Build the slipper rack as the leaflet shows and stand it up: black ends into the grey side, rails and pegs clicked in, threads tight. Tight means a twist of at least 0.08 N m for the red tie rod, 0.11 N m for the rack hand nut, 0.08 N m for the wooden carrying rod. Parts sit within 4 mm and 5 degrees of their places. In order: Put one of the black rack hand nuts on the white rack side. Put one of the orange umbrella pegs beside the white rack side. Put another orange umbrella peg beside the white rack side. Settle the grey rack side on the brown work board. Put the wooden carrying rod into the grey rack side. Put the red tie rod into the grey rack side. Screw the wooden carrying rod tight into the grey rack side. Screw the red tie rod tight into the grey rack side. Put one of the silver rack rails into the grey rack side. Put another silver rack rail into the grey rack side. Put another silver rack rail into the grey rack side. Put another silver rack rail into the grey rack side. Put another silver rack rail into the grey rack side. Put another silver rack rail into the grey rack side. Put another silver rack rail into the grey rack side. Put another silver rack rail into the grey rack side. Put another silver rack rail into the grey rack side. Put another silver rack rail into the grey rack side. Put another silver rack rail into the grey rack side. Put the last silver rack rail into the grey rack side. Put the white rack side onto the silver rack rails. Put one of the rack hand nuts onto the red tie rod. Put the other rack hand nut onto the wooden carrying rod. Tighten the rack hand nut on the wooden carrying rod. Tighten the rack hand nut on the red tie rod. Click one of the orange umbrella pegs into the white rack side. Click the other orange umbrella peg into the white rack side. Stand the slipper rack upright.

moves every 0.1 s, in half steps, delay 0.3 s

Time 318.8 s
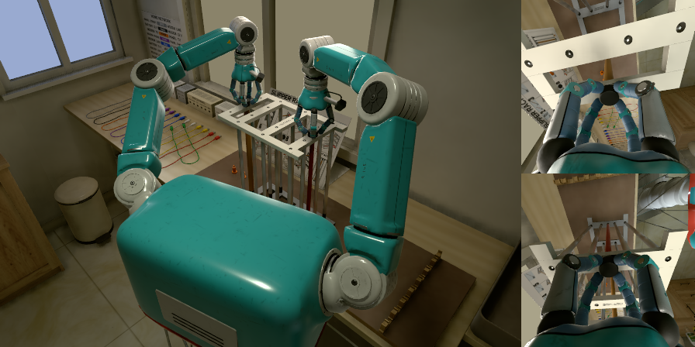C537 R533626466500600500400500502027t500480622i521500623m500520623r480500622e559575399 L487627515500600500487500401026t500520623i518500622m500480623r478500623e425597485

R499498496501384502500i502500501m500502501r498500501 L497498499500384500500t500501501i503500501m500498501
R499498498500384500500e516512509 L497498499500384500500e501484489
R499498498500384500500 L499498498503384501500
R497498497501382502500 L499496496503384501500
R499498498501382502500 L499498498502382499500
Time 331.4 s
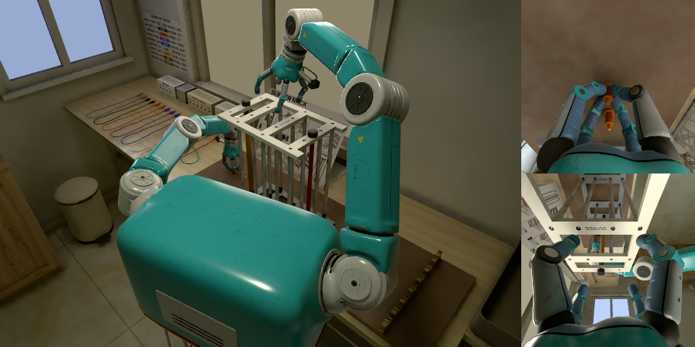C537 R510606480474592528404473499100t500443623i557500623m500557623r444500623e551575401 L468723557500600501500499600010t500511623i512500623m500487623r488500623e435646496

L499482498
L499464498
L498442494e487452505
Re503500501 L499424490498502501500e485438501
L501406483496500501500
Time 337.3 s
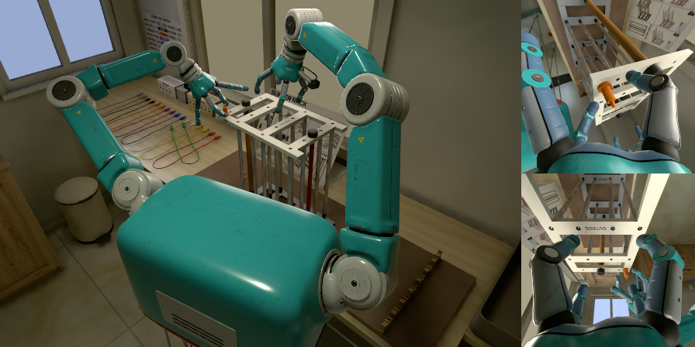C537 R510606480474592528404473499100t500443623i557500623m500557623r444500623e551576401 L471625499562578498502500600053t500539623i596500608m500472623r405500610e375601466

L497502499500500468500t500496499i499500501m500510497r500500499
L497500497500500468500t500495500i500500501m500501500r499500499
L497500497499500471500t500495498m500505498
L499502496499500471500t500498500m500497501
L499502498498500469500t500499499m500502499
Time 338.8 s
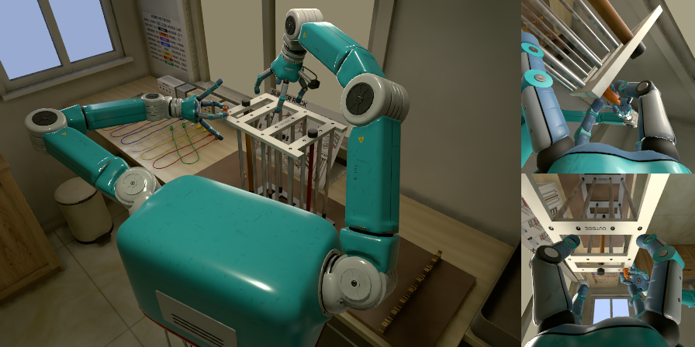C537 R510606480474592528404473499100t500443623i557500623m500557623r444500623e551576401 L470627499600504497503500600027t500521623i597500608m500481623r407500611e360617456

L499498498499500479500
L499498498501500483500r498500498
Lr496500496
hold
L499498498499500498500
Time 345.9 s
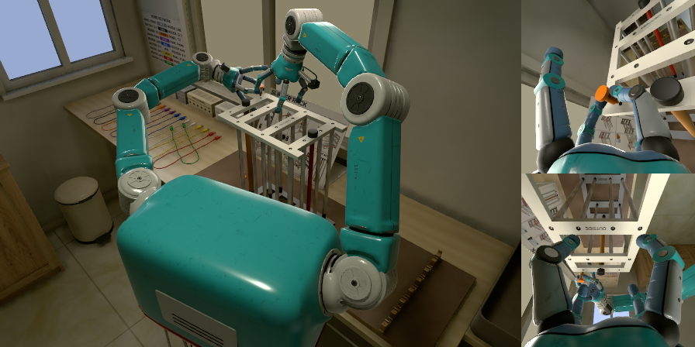C537 R510606480474592528404473499100t500443623i557500623m500557623r444500623e551575401 L498623527590525463462500407006t500510622i578500621m500490622r423500621e403620492

L499504498e499512503
L499504498t500482486i498500501m500526476
Li499500500
L499500498t500505504i520500487m500494505r479500487
Lt500499500i519500488m500503499r481500488
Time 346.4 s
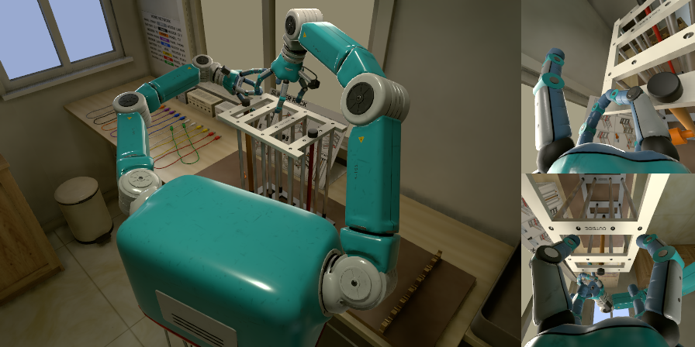C537 R510606480474592528404473499100t500443623i557500623m500557623r444500623e551575401 L498626527590525463462500407000t500505619i577500622m500498618r424500622e403623492

Lt500489493i512500492m500517488r488500493
Lt500499499i507500494m500502499r493500494
Lt500502502i504500496m500494503r496500496
Lt500503502i505500496m500493504
Lt500501502m500495503
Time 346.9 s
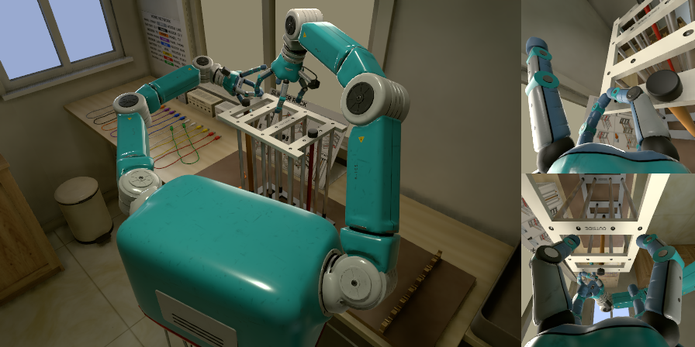C537 R510606480474592528404473499100t500443623i557500623m500557623r444500623e551575401 L498626527590525463462500407000t500506621i592500612m500497620r408500612e403624492

hold
Lr500500501
Lr500500501
Lr499500500
hold
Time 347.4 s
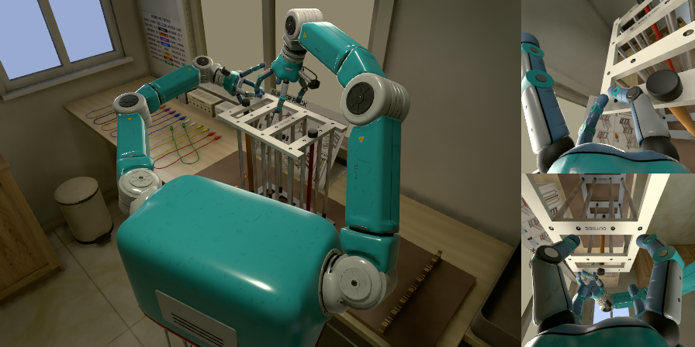C537 R510606480474592528404473499100t500443623i557500623m500557623r444500623e551575401 L498626527590525463462500407003t500509623i597500608m500492623r404500608e403624492

hold
L499498496
hold
hold
L494496500t500502500m500498500
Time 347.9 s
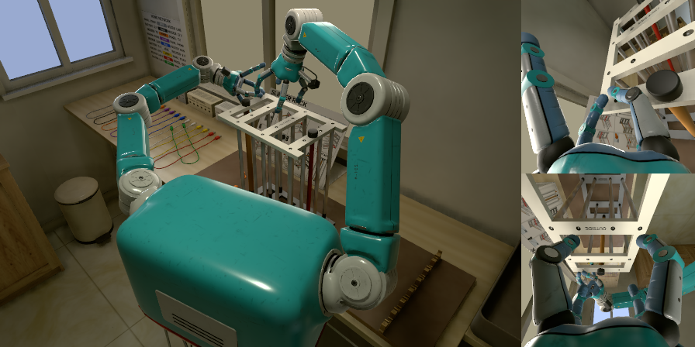C537 R510606480474592528404473499100t500443623i557500623m500557623r444500623e551575401 L498626527590525463462500407003t500508623i597500608m500491623r404500609e403624492

L486494503t500511500m500490500
L477490508t500512500m500488500
L470490510
L458488514
L451486517
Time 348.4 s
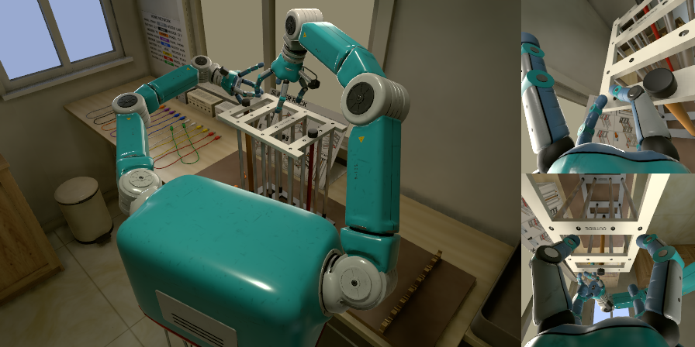C537 R510606480474592528404473499100t500443623i557500623m500557623r444500623e551575401 L496626528590525463462500407012t500514623i597500608m500488623r404500609e402624492

L457488517
L468492511498498501500
L473502509486488509500
L472510512472476516500
L467518514457464523500
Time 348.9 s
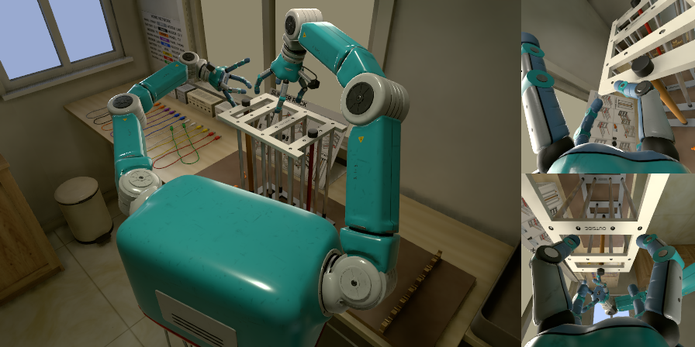C537 R510606480474592528404473499100t500443623i557500623m500557623r444500623e551575401 L485624532590525464462500407028t500520623i597500608m500479623r404500609e399624491

L461524515448454528500e450476471
L461526515446448529500
L461526515445446531500
L465528514445444531500
L469530515446442529500
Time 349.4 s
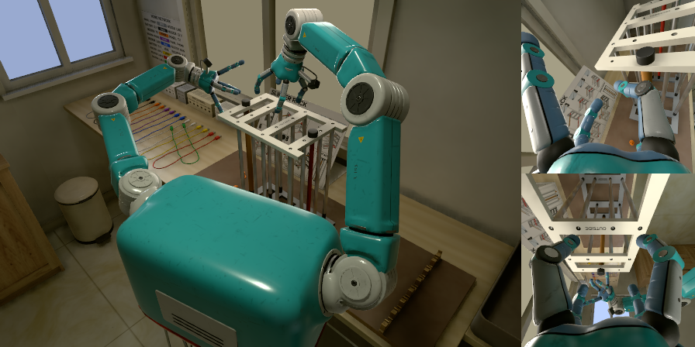C537 R510606480474592528404473499100t500443623i557500623m500557623r444500623e551576401 L476629537593533482496461408028t500521623i597500608m500479623r404500609e390621486

L472532512450442528500
L476534510452440527500
L480536509453438524500e497470486
L483540506455436524500
L488542502457436523500
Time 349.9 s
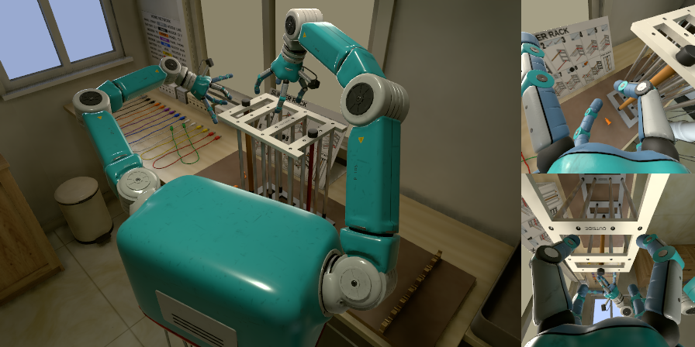C537 R510606480474592528404473499100t500443623i557500623m500557623r444500623e551576401 L467639542583555508551430450028t500521623i597500608m500479623r404500609e381614479

L494546500458434521500
L499550498462430517500
L502556495465426516500e537466504
L505562490467424515500e546468510
L508564487468424513500e544488519
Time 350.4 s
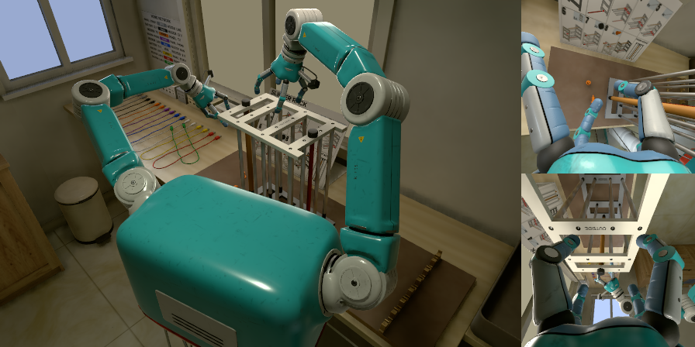C537 R510606480474592528404473499100t500443623i557500623m500557623r444500623e551575401 L464652544559577524575437521028t500521623i597500608m500479623r404500609e383607477

L511574482472420510500e544504525
L512582479473416507500e550512529
L515586476472414503500e557514531
L516592473473414501500e560522532
L514600472472412499500
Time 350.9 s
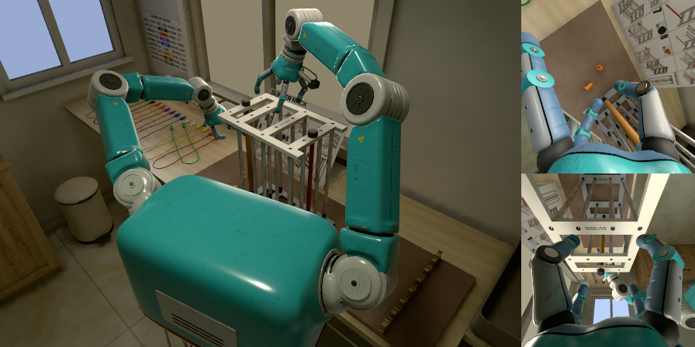C537 R510606480474592528404473499100t500443623i557500623m500557623r444500623e551576401 L465672541528591530541460582028t500521623i597500608m500479623r404500609e394602481

L514604472473410496500
L512604473473414496500
L508598474475418496500
L503580478480434496500e524554519
L499558485486452496500e509546514
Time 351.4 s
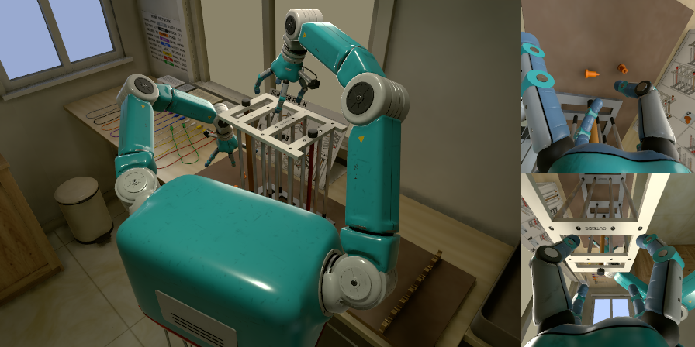C537 R510606480474592528404473499100t500443623i557500623m500557623r444500623e551575401 L469700534508598518465486592028t500521623i597500608m500479623r404500609e411609490

L499532490492472496500
L500510494497490499500
hold
L500496500500500500500
hold
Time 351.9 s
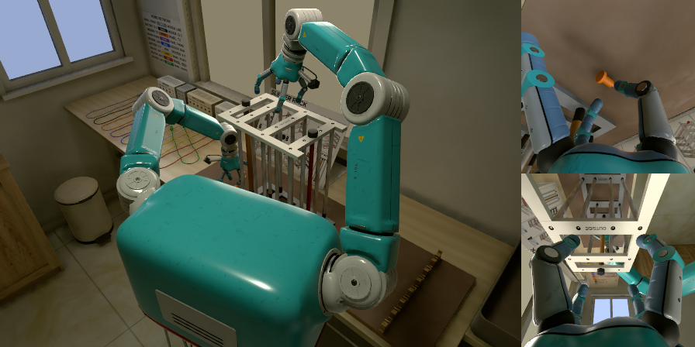C537 R510606480474592528404473499100t500443623i557500623m500557623r444500623e551575401 L470717529506600506426500567028t500521623i597500608m500479623r404500609e418621494

L499498498
hold
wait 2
L495504498
L492514496
L494526496
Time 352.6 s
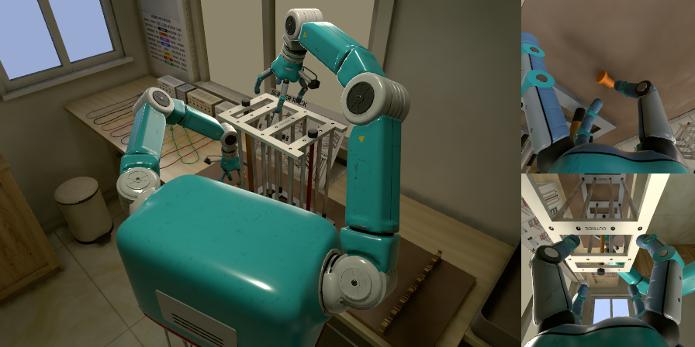C537 R510606480474592528404473499100t500443623i557500623m500557623r444500623e551575401 L470718529505600506426500567028t500521623i597500608m500479623r404500609e418621495

L497532497
L497528499
L499518498t500495500m500505500
L499508498500502500500t500494500
Lm500505500
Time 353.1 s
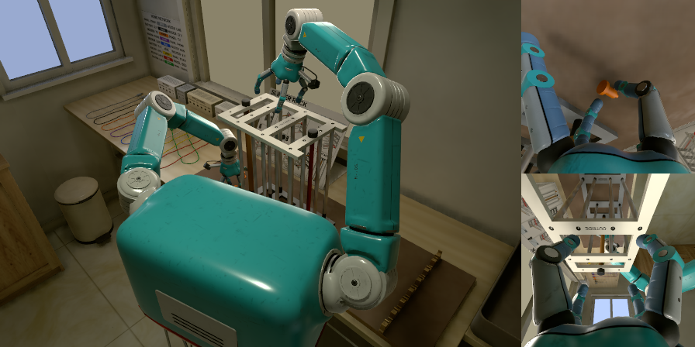C537 R510606480474592528404473499100t500443623i557500623m500557623r444500623e551575401 L469724529505600506426500567028t500521623i597500608m500479623r404500609e419624495

Lt500494500m500506500
Lt500494500m500506500
Lt500494500m500506500
Lm500507499
Lt500496498i499500501m500508497r501500500
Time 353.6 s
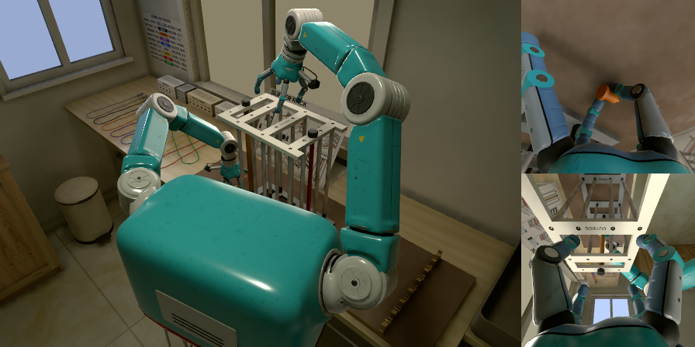C537 R510606480474592528404473499100t500443623i557500623m500557623r444500623e551575401 L469726529506600506426500568016t500513624i597500608m500483624r404500609e419626496

Lt500494496i496500503m500513493r502500502
Lt500491494i495500504m500517490r505500504
L497498499i495500504r506500505
L499482498t500490495i495500504m500514493r506500505
L500462500502502499500i495500504r505500504
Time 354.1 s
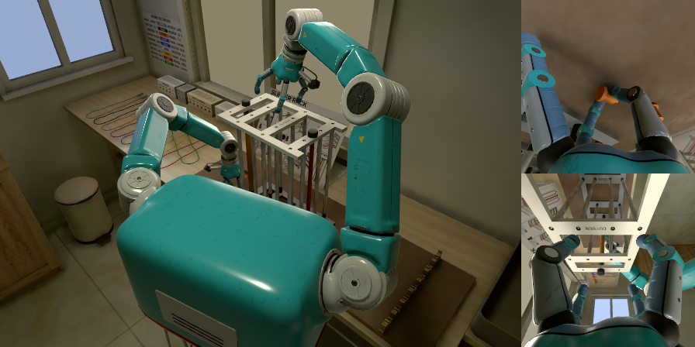C537 R510606480474592528404473499100t500443623i557500623m500557623r444500623e551575401 L469726529506600506426500568009t500510623i594500610m500487624r407500611e419626496

L496444501506512498500i495500504r504500503
L491430503509524497500i494500504r503500502
L482418508515544495500
L476412510523562494500i494500504
L474410511530572494500i494500503r501500501
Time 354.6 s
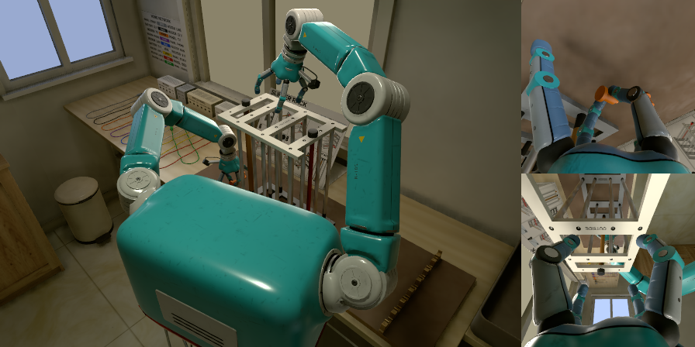C537 R510606480474592528404473499100t500443623i557500623m500557623r444500623e551575401 L468717529507599508431499572008t500509623i588500615m500487623r413500616e417622495

L472408510534578495500
L473408507536580494500
L475412502539578495500i496500502
L478412497543578496500
L483412493545576495500
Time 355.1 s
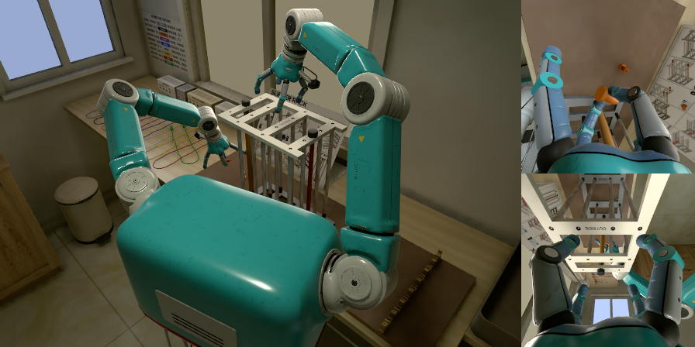C537 R510606480474592528404473499100t500443623i557500623m500557623r444500623e551575401 L462693533522594526486477596008t500509623i579500620m500487623r415500618e397611486

L485414488547574497500
L490416484550570498500
L495416479554570498500
L497418473555568500500
L500418470557564500500
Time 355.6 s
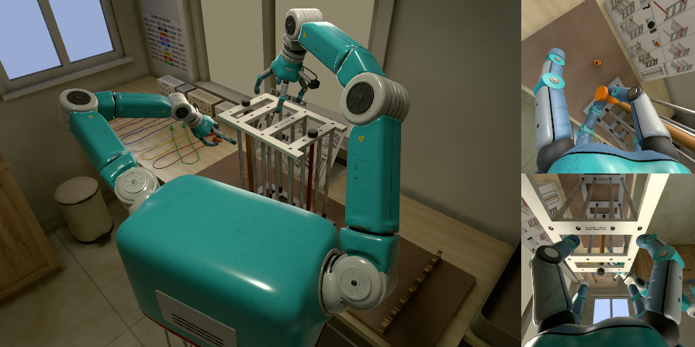C537 R510606480474592528404473499100t500443623i557500623m500557623r444500623e551575401 L458669531549578538546440565008t500509623i576500622m500487623r416500618e375611472

L504420469559564499500
L507422464563564500500
L510422461565562499500
L513426458565558499500
L517430456567558498500
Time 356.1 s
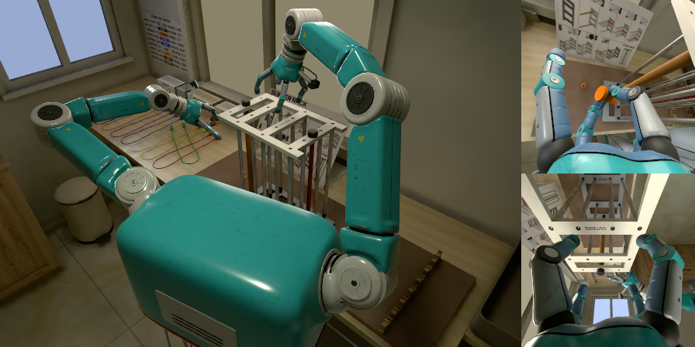C537 R510606480474592528404473499100t500443623i557500623m500557623r444500623e551575401 L458646524574557537564424488008t500509623i576500622m500487623r416500618e363614460

L520436453569558498500
L521440451568558496500
L525450449566556494500
L527458455563554491500
L528472478550548491500
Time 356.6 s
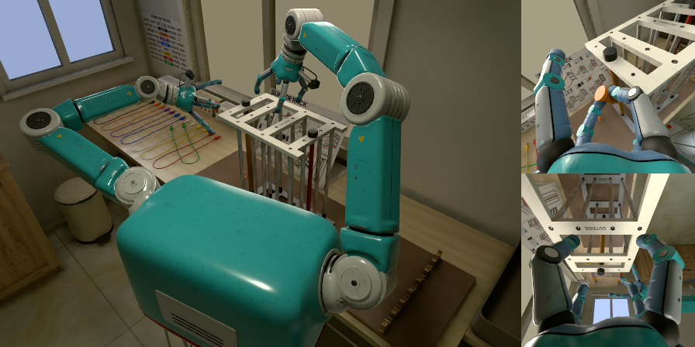C537 R510606480474592528404473499100t500443623i557500623m500557623r444500623e551575401 L463627511591536521537455419008t500509623i576500622m500487623r416500618e359616454

L529482505538540493500
L531492536526532495500e551466550
L534498556514528497500
L540498562508524499500
L549504562506522500500e580502574
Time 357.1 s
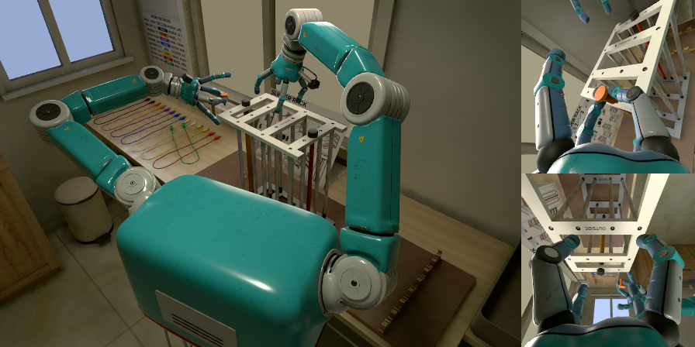C537 R510606480474592528404473499100t500443623i557500623m500557623r444500623e551575401 L471619506596526494494499400008t500509623i576500622m500487623r416500618e363613460

L558502552506522500500e580526574
L565504543506520498500e583536571
L568504532503518497500e583530558
L563504523500516500500e581522544
L549502515496510501500e564522533
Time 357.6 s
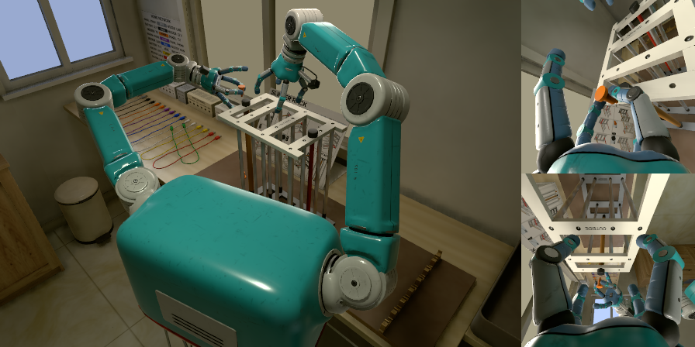C537 R510606480474592528404473499100t500443623i557500623m500557623r444500623e551576401 L484620521593527474472506404008t500509623i576500622m500487623r416500618e384610479

L534502507492504503500e541522522
L516500503491500503500e521516512
L504500499492498503500e506508504
L499498498t500490494i499500500m500513494e501504502
hold
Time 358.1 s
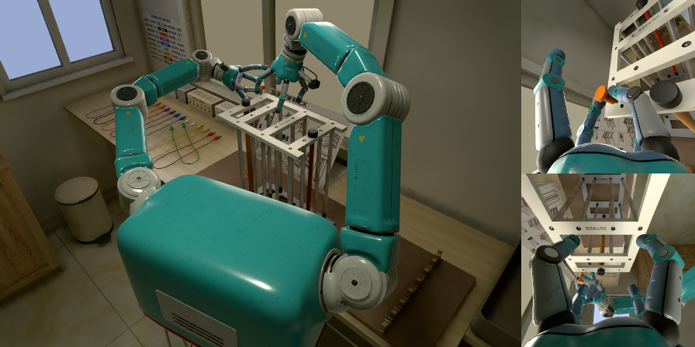C537 R510606480474592528404473499100t500443623i557500623m500557623r444500623e551575401 L498621526589526463461503408008t500509623i576500622m500487623r416500618e403617490

hold
hold
hold
hold
hold
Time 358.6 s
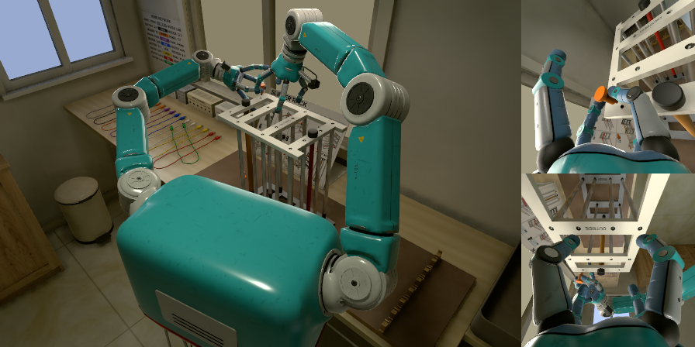C537 R510606480474592528404473499100t500443623i557500623m500557623r444500623e551576401 L498622527589526464462500407008t500509623i575500622m500486624r416500618e404618491

L496502499503500497500
L493506498506500494500
L493508498e491518503
L497506499e494518502
L499506498e496514501
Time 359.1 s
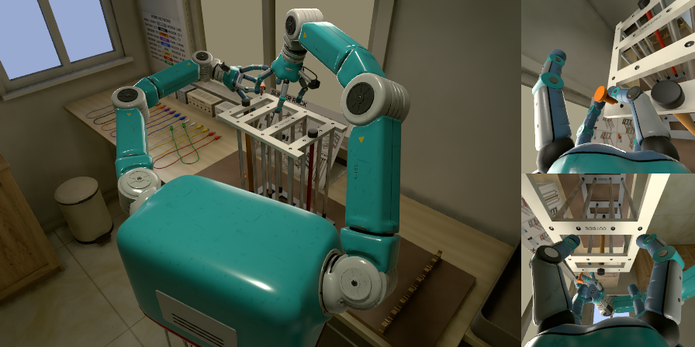C537 R510606480474592528404473499100t500443623i557500623m500557623r444500623e551576401 L498622527590525464462502407008t500509623i575500622m500486624r416500618e403618491

L499504498e499512503
L499504498t500491495m500515492e499512503
L499504498e501510504
L499504498e501510504
L499504498e499512503
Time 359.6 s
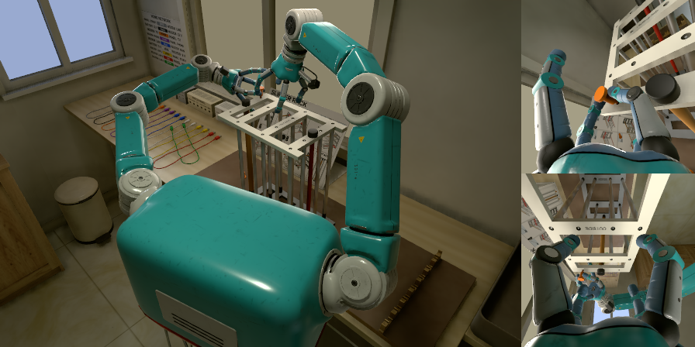C537 R510606480474592528404473499100t500443623i557500623m500557623r444500623e551575401 L497625527590524464462504407008t500509623i575500622m500486624r416500618e402622492

hold
hold
L499502498
hold
Lt500489494i501500499m500518491r499500499
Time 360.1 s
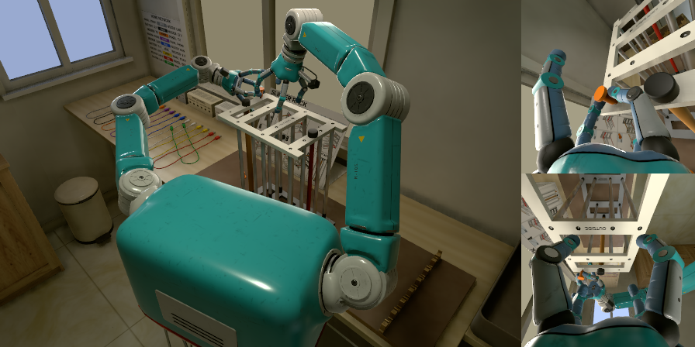C537 R510606480474592528404473499100t500443623i557500623m500557623r444500623e551575401 L497625527590524464462504407008t500509623i575500622m500487624r416500618e401625492

L497506499t500483489i503500499m500526483
L499512498t500480486i502500499m500530478
L499516498i501500500e499514503
L498518501t500481487i499500501m500530479e499518503
L498520501t500481487m500531478r497500498e496520501
